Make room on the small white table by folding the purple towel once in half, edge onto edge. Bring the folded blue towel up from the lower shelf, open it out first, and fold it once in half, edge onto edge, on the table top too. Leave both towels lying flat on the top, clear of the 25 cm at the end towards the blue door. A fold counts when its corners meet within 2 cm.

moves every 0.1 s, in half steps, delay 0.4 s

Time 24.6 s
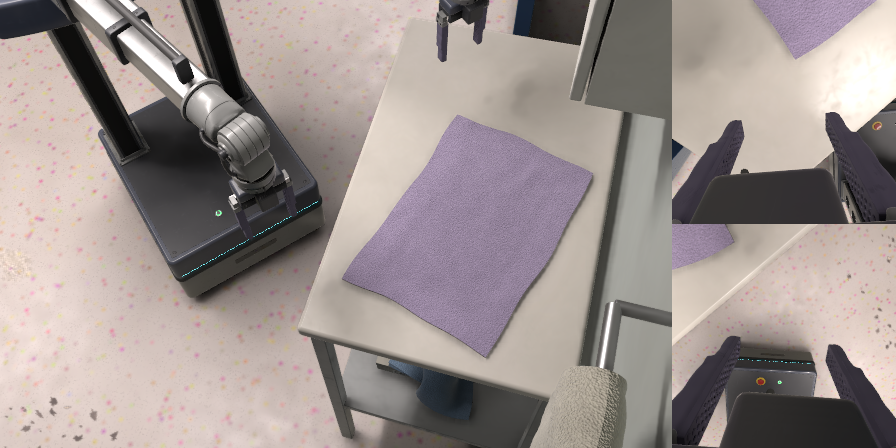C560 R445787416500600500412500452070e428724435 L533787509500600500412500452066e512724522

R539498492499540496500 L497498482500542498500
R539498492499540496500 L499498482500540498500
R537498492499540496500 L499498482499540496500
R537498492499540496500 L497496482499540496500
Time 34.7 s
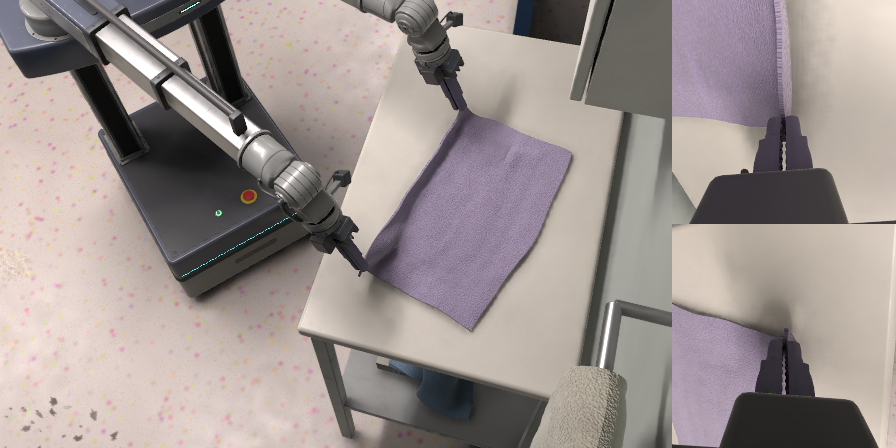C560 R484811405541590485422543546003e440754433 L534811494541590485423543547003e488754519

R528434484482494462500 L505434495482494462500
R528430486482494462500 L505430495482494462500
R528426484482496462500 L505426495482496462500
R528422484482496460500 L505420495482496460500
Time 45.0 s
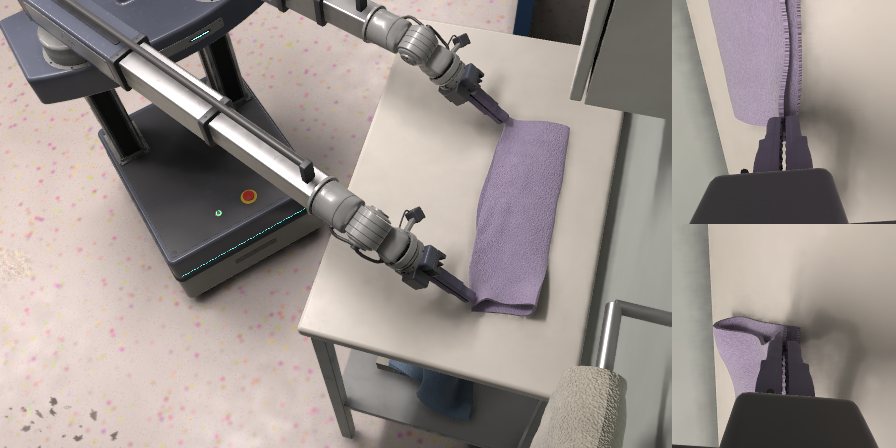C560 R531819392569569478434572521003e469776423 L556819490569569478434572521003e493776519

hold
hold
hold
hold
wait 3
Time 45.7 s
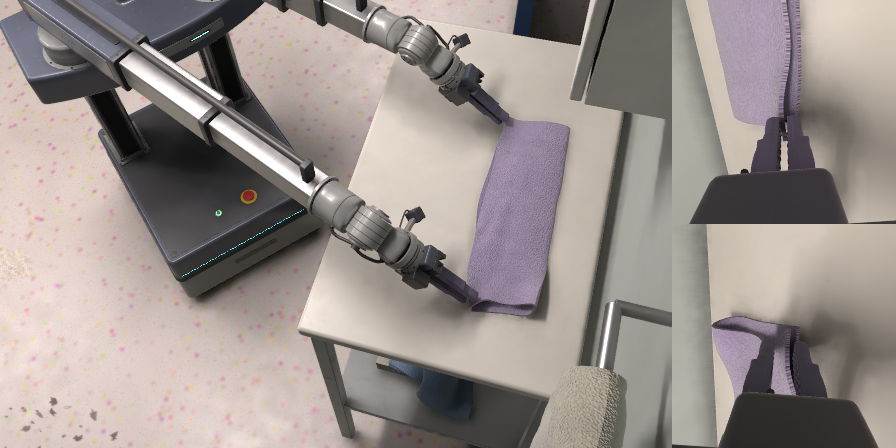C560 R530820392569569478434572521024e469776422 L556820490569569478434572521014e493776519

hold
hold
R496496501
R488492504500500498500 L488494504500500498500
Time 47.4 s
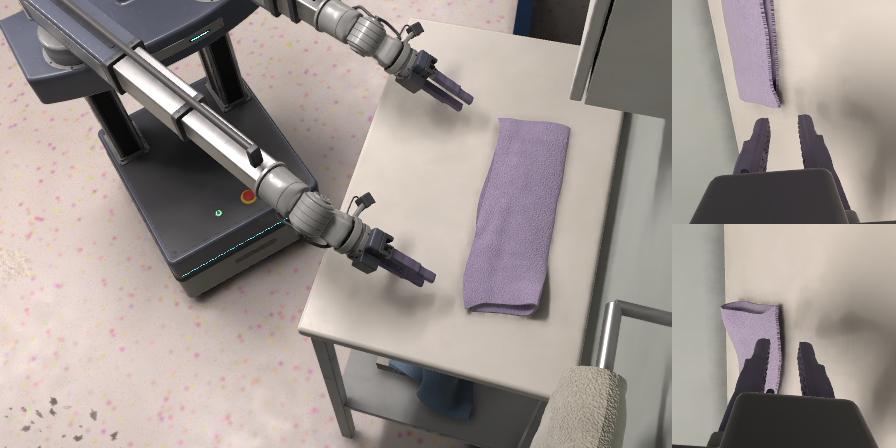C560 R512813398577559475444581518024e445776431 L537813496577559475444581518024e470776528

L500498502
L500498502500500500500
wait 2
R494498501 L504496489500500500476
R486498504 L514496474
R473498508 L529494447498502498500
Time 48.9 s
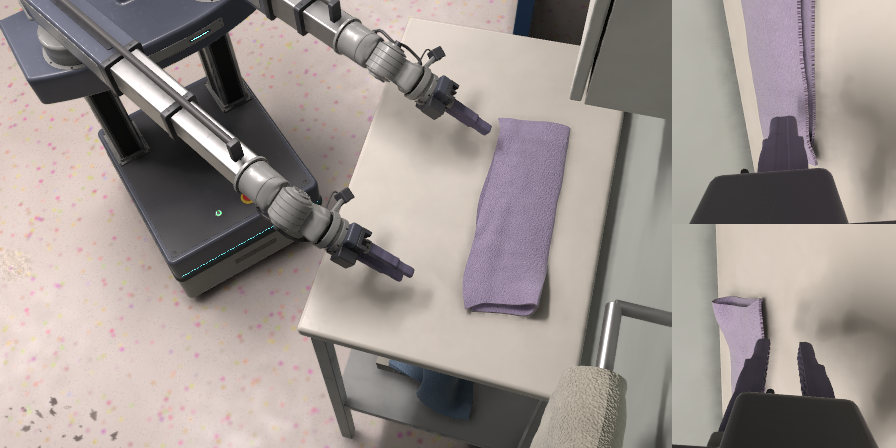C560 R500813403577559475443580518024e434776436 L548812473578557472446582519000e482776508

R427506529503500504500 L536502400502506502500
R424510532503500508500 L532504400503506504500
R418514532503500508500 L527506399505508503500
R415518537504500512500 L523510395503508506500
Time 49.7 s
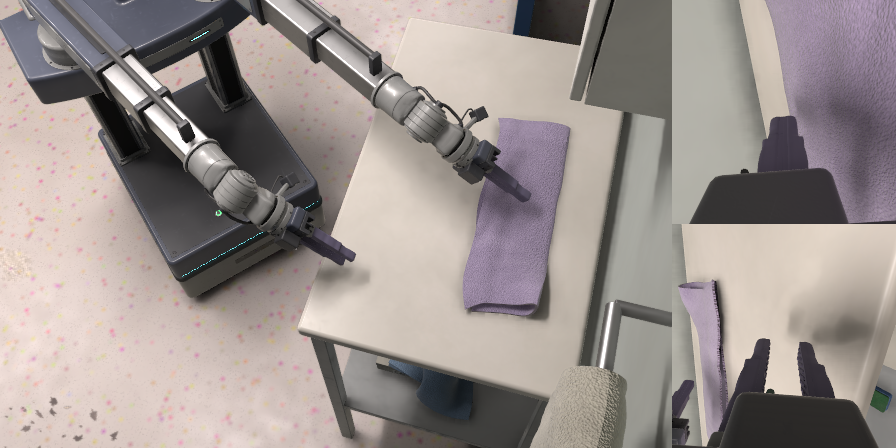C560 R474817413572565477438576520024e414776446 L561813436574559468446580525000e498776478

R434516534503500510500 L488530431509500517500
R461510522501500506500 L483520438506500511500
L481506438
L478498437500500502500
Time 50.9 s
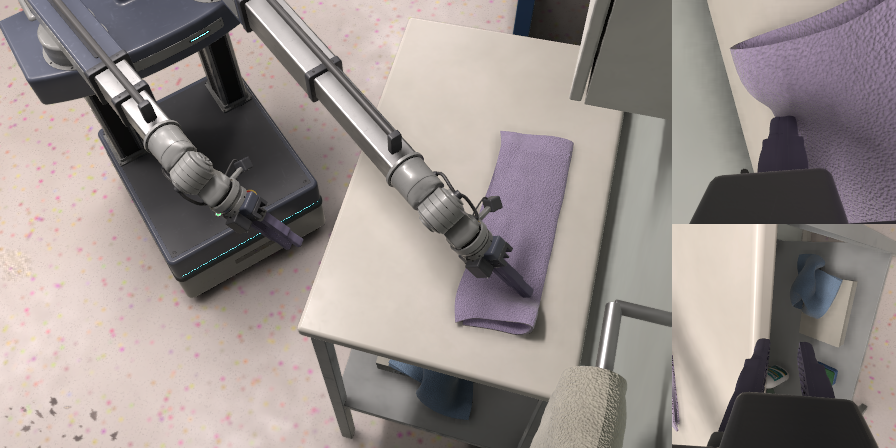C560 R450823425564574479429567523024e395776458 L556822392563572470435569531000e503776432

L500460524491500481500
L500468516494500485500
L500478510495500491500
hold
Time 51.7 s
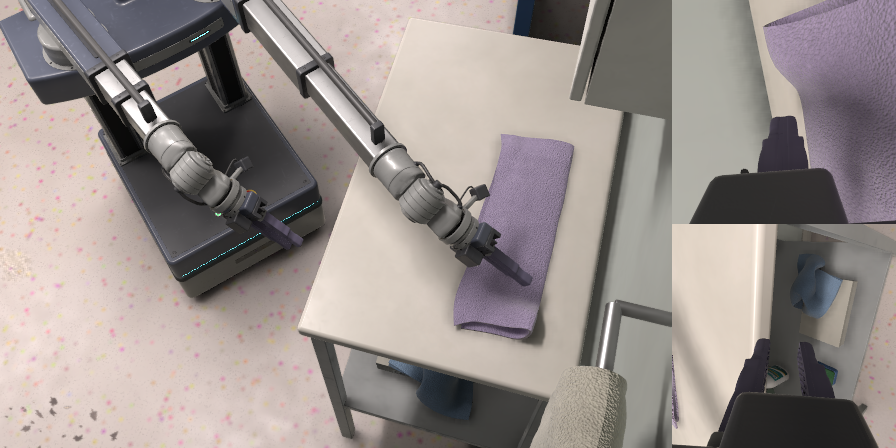C560 R450823425564574479429567523024e395776458 L556813396573559465447581525000e496776439

L497492496500504498500
L496490488499510496500
L494486477497520494500
L495484464495528495500
L493486455497534496500
L492494447500536498500
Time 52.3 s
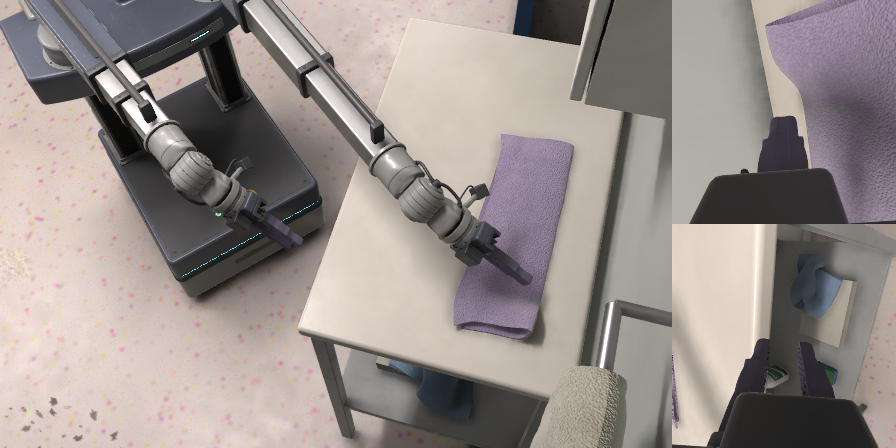C560 R450823425564574479429567523024e395776458 L556813396573558464448581525000e496776440

L496500444502536502500
L500506447505534505500
L507520463509526509500
L507530477514514514500
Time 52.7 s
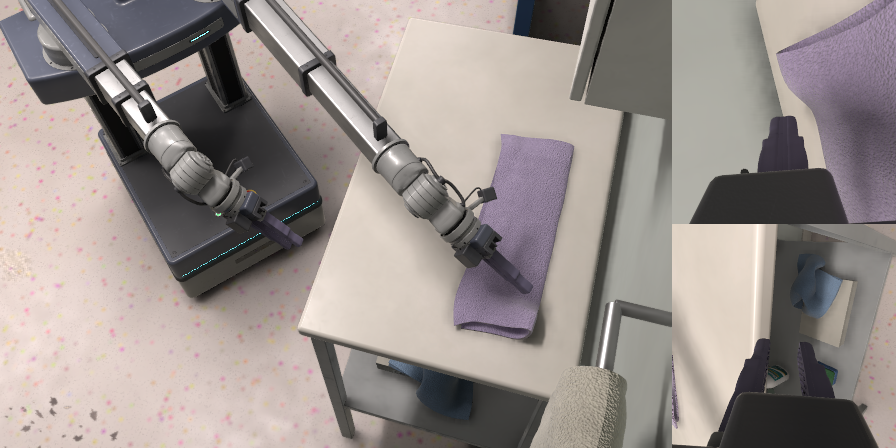C560 R450823425564574479429567523024e395776458 L555811390568555451455584532000e498776441

L504528487514506514500
L501520494512502510500
L500508500
hold
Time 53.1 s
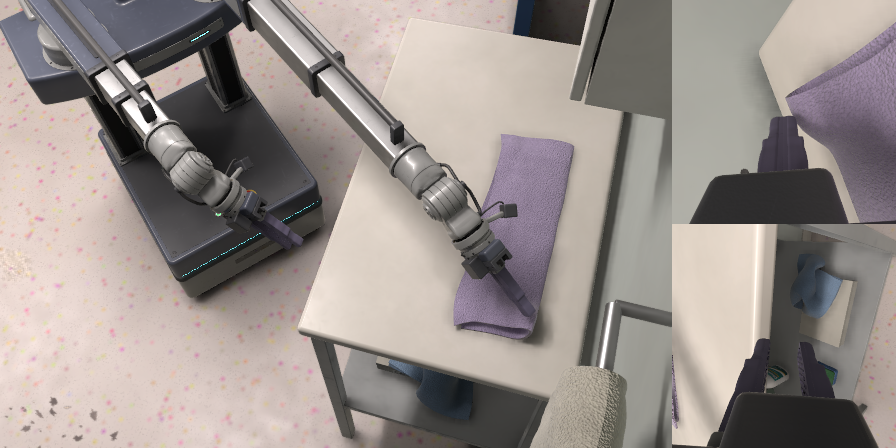C560 R450823425564574479429567523024e395776458 L555813380555558440461581544000e506776438

hold
hold
hold
R498498500 L500498500
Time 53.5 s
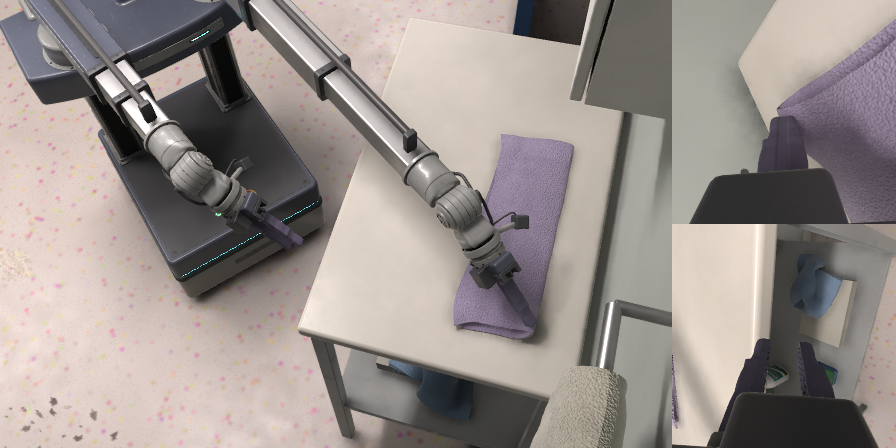C560 R450823425564574479429567523024e395776458 L555818378549566443457575550000e510776434

R498500500 L500500500
R498504500 L500502502
R498506502 L498504502
R498506502 L498504502
R500506502 L498506500
R500508500 L500506500
R500510500 L500508500
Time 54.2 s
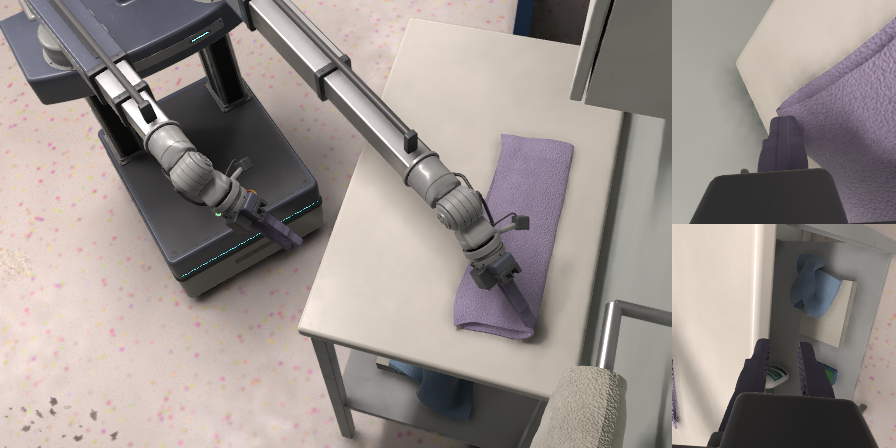C560 R450823425564574479429567523024e395777458 L556818378549566443457575551000e511777434

R498508500 L500506500
R498508500 L498506502
R498506502 L498506502
R500506502 L498506502
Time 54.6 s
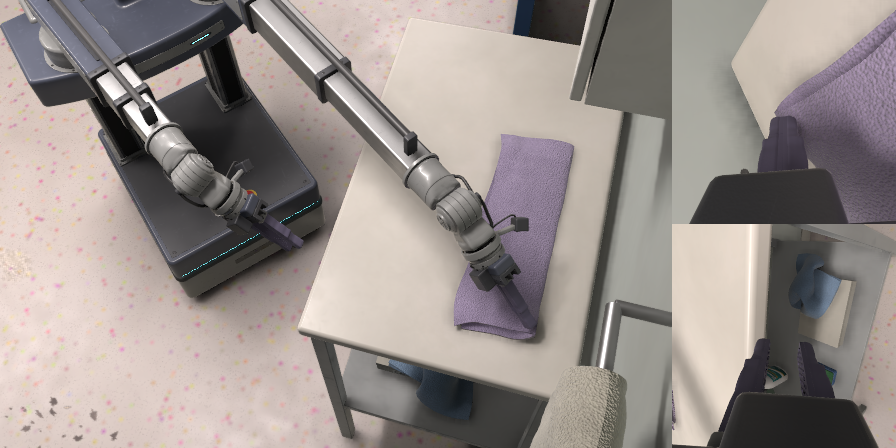C560 R450825425564574479429567523024e395779458 L556820378549566443457575551000e511779434

R500504502
R500498500
R498496500 L500496500
hold
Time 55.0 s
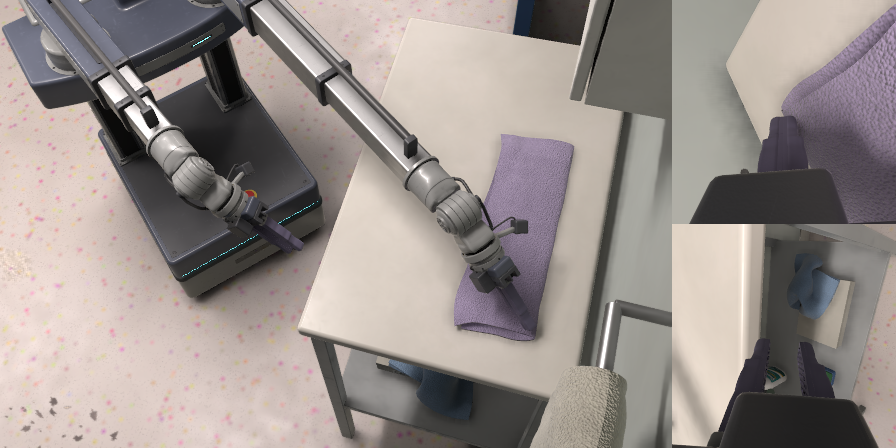C560 R450827425564574479429567523024e395781458 L555822378549566443457575551000e511781434

hold
hold
L498496500500500500500
L498490502498500498500
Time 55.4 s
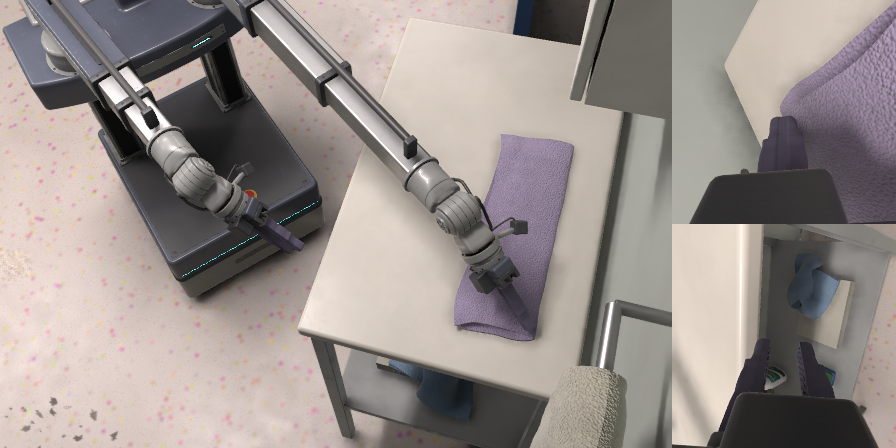C560 R450827425564574479430567523024e395781458 L555822378549566443457575550000e511781434

L500480502493498495500
L501464506486496488500
L500452514481494483500
L503454536483486482500
L509466557488476488500
L512480581495470493500
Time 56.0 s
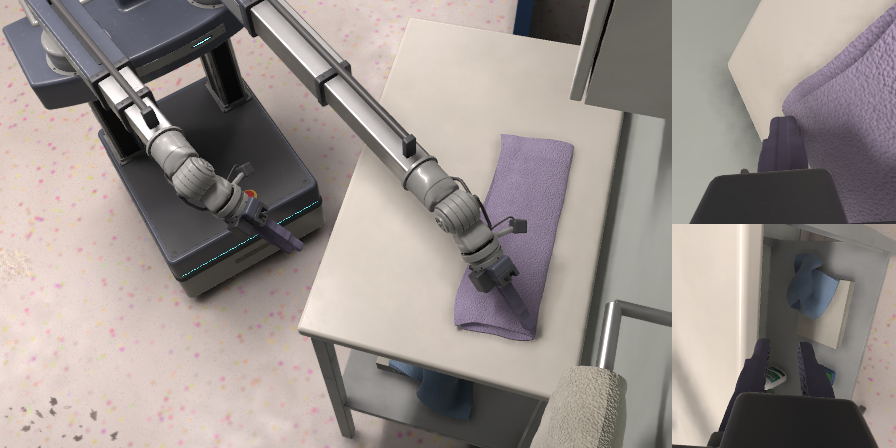C560 R450827425564574479429567523024e395781458 L556821378551563441459577548000e509781436

L514492597497468496500
L518498605500466500500
L520502606501466504500
L520510604501468506500
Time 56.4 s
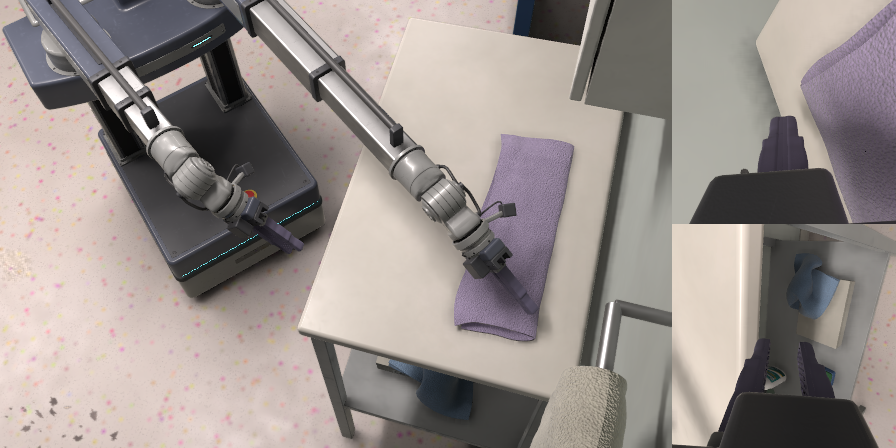C560 R450827425564574479429567523024e395781458 L557814386563552442462585536000e502781444

L519516602503470510500
L518520594506472511500
L516520581506476511500
L511514559505482507500
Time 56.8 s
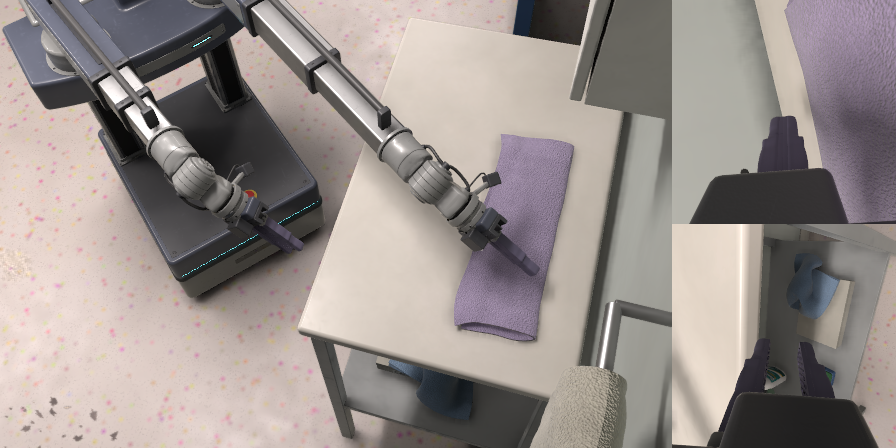C560 R450827425564574479429567523024e395781458 L560814406573553457455585526000e500781454

L508508539503488506500
L503504518
hold
hold
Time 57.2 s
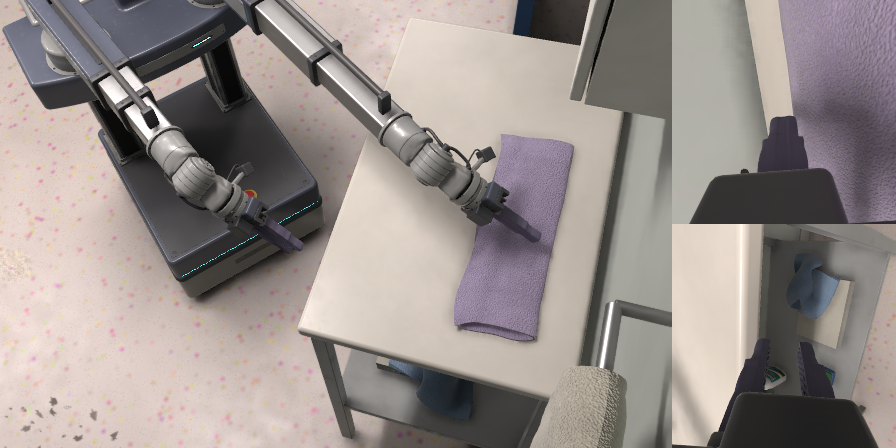C560 R450827425564574479429567523024e395781458 L564818423576559472445581520000e501781461

hold
hold
hold
hold
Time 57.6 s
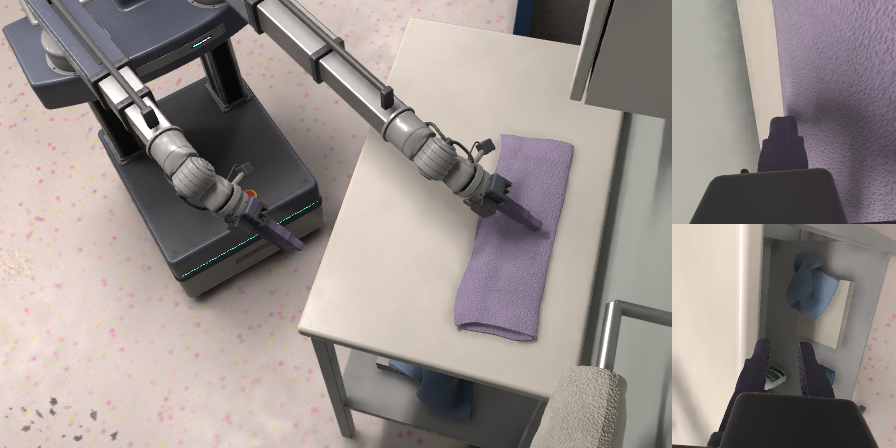C560 R450827425564574479429567523024e395781458 L565819426576561475442579519000e502781462

L498496498
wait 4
L500498502
R500500502 L500500502
R500502502 L500502502
R500504500 L498504500
R498506500 L498504500
R498508500 L498506500
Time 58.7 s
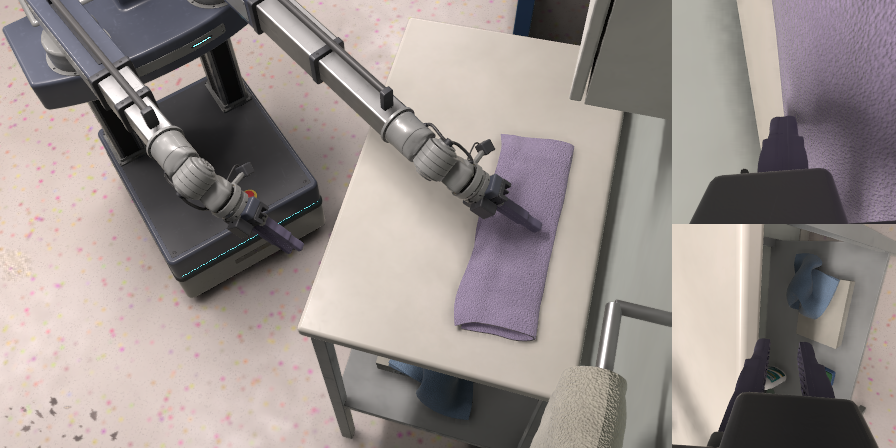C560 R450827425564574479429567523024e395781458 L565819426576561475442580519000e502781461

R498508500 L500506500
R500508500 L500508500
R500508500 L500508500
R500508502 L498508502
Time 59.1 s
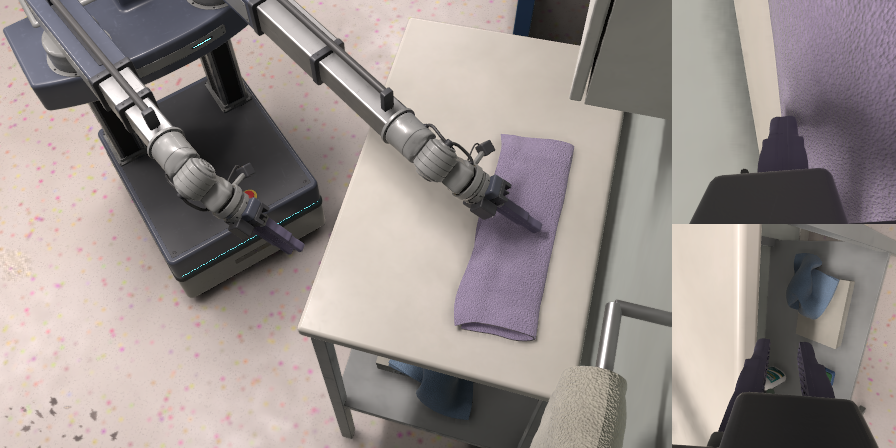C560 R450829425564574479429567523024e395782458 L565820426576560475443580519000e502782461

R498508502 L498508502
R500496500e500498500 L500496500e500498500
hold
hold
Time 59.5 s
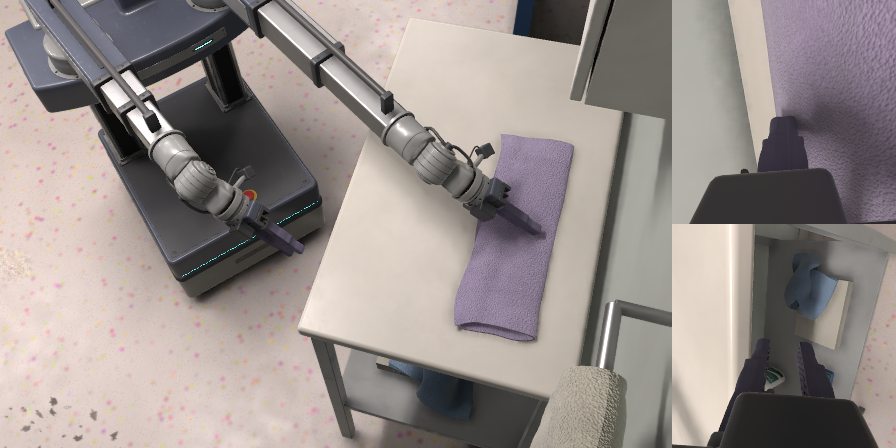C560 R450831425564574479429567523024e395784458 L565822426576560475443580519000e502784461

hold
hold
L504498499
L512498496
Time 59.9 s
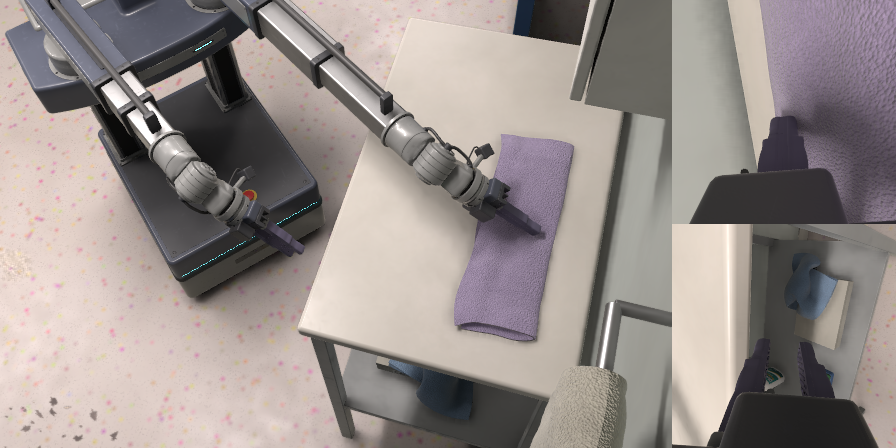C560 R450830425564574479429567523024e395784458 L565822426576560475443580519000e502784461

L523498491
L532498487
L534498487
L529498490
L521498493
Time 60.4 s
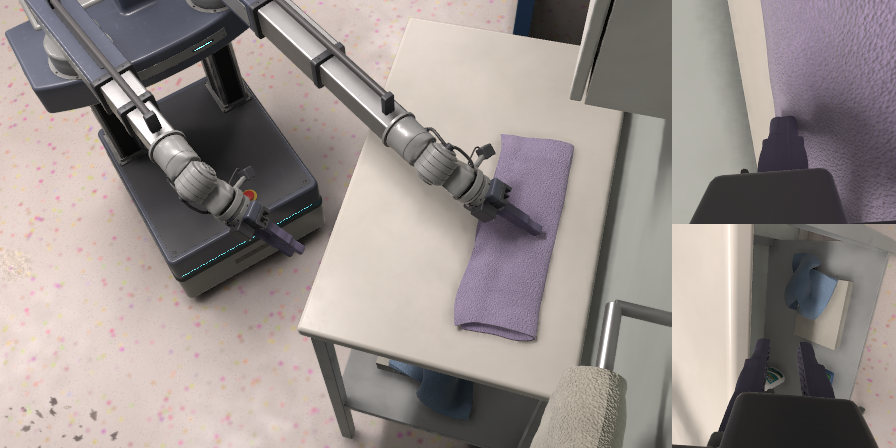C560 R450831425564574479429567523024e395784458 L566822425576560475443580519000e504784460

L514498496
hold
hold
L500498502
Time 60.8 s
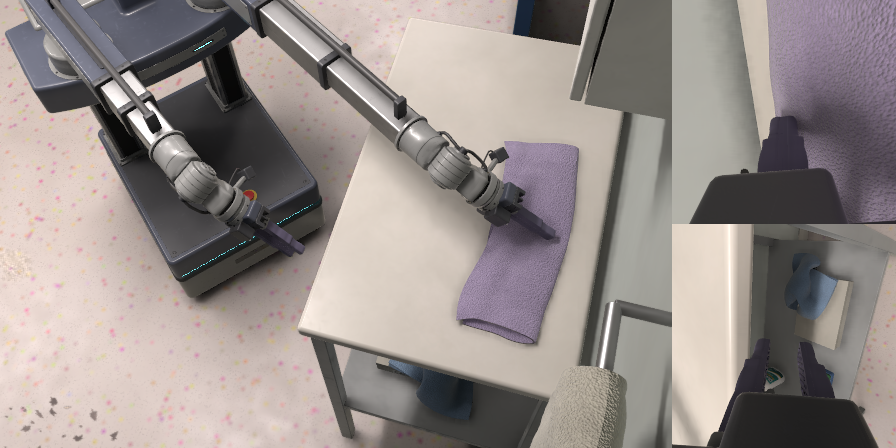C560 R450831425564574479429567523024e395784458 L572822423576560475443580519000e509784458

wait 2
R498494500 L500494502
R498480500e500482500 L500480502e500482500
R498462500e500466500 L500462502e500466500
R500448502e498454500 L498446502e498454500
R500442502e498450500 L498442502e498450500
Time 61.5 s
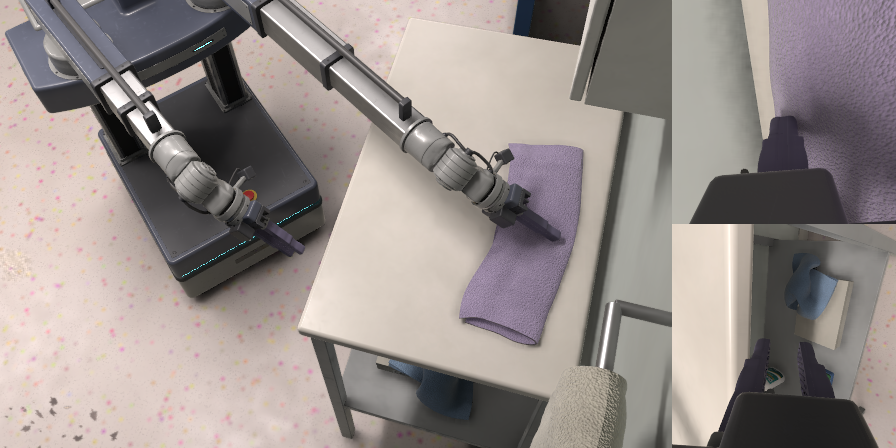C560 R450831425564574479429567523024e395784458 L573822422576560475443580519000e510784457

R500446500e500450500 L498446500e500450498
R498458500e500460500 L500458500e502460498
hold
hold
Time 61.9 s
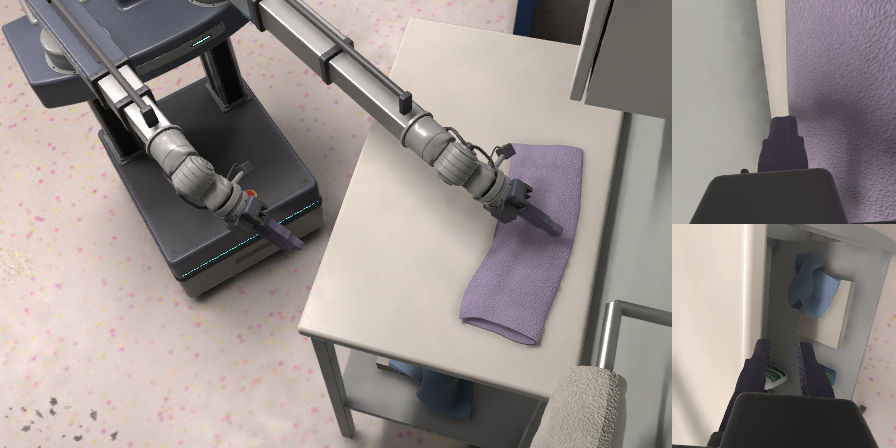C560 R450824425564574479430567523024e395776458 L573815423576560475443580519000e510776458

hold
hold
hold
R500496500500500500512 L485496510
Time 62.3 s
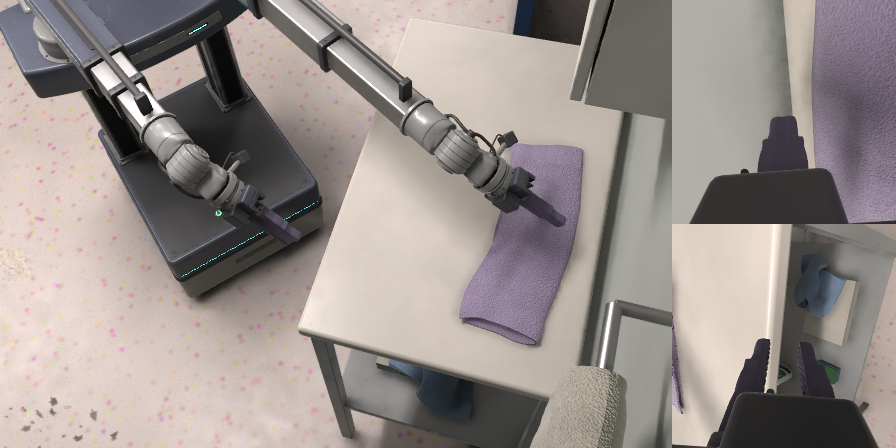C560 R450817425564574479429567523024e395770458 L573809423576560475443580519000e510770457

L471496521
L445496539
R498498502 L425496554
R498498502500500502500 L408496564
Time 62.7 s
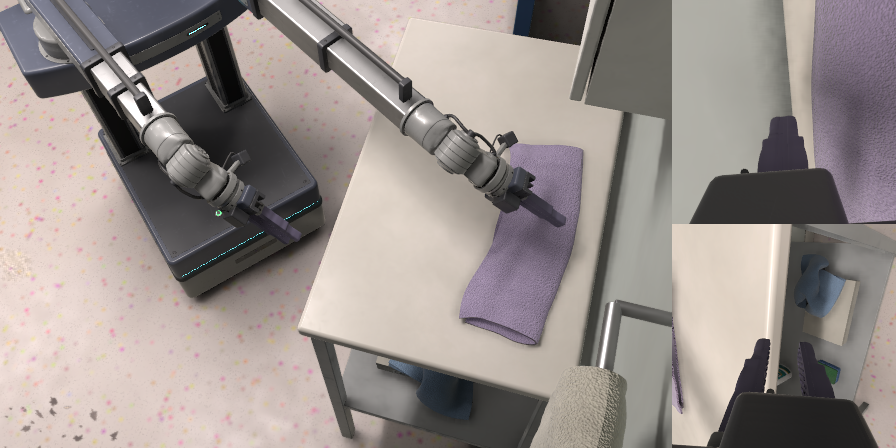C560 R450817425564574479429567523024e395771458 L573809423576560475443580519000e509771458

L403496565
R500500500 L401498565
L401498567
L403498567
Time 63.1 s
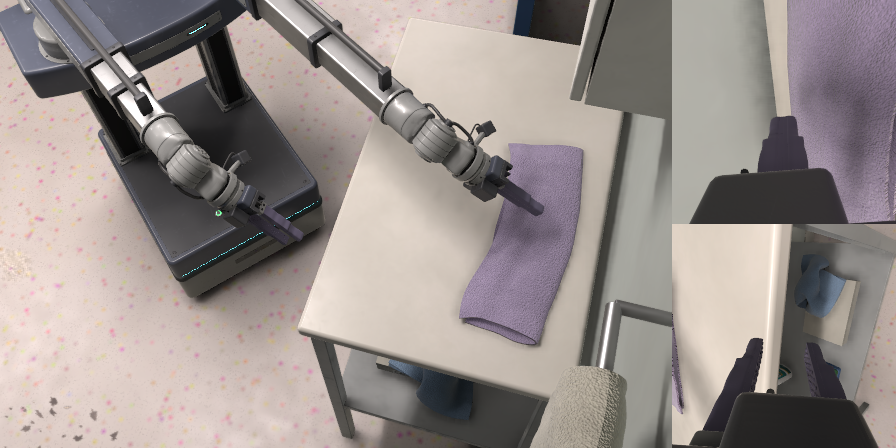C560 R450817425564574479429567523036e395771458 L560809432576560475443580519000e497771467

R498500502500500500500 L401500565
L402502561500498502500
L400504559
R500500500500500500500 L397508558503500506500
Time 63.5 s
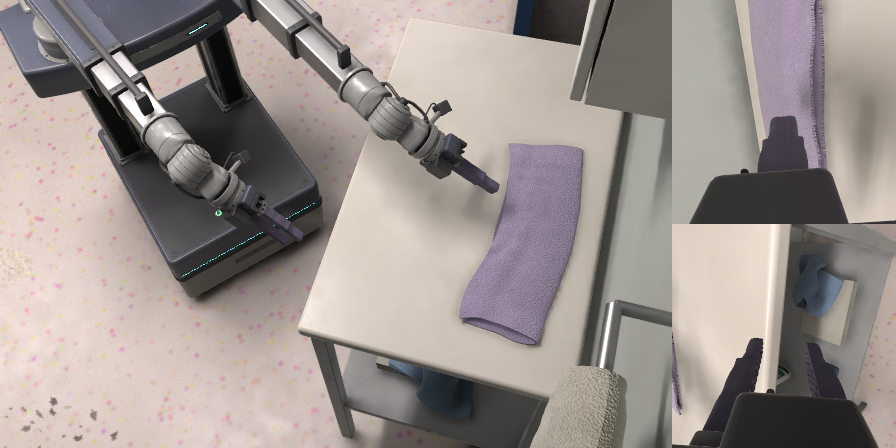C560 R450818425563575479429566523036e395770458 L543808443576560475443580519000e484770478

L395514556503500508500
L395518554504500512500
L395522552504500514500
R498500500 L395526554504500516500
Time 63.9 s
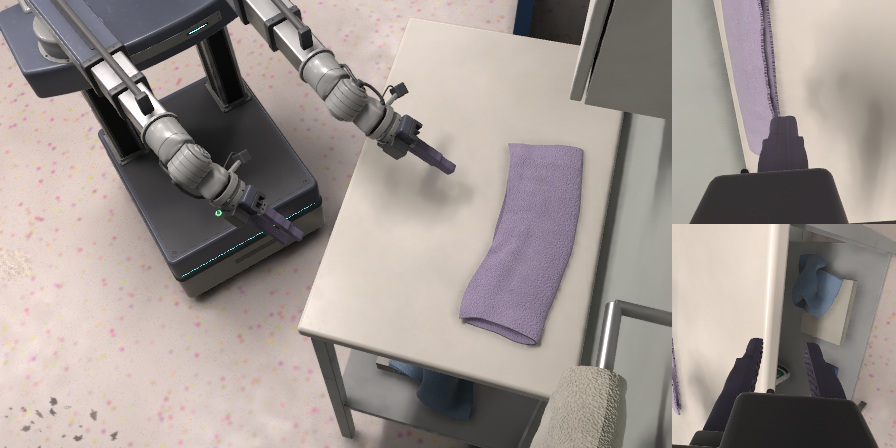C560 R450818425563575479429566523036e395771458 L524809456575561476442579519000e466771490

R498500500500500502500 L397528556507500517500
L402532563507500521500
L409536570508500525500
R500500502 L426542572509500531500
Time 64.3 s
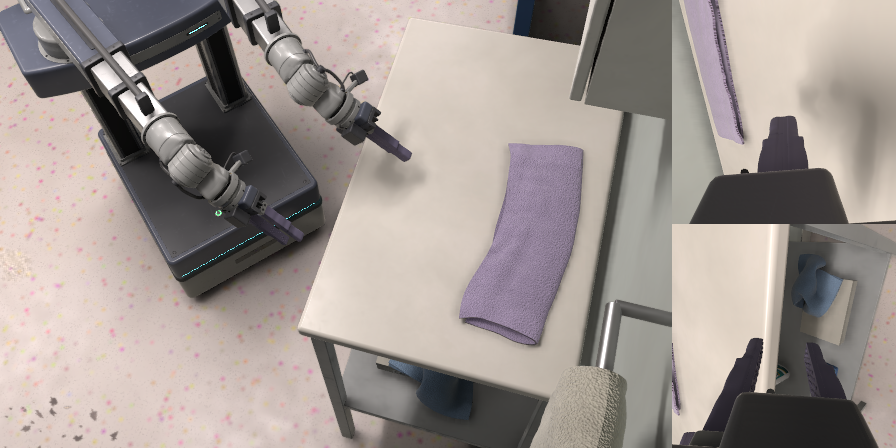C560 R450818425563575479428566523036e396771458 L501813467570568477435573521000e446771504

L443546567511500535500
L462546558512500537500
R500500500 L467542551512500539500
L471536551512500539500
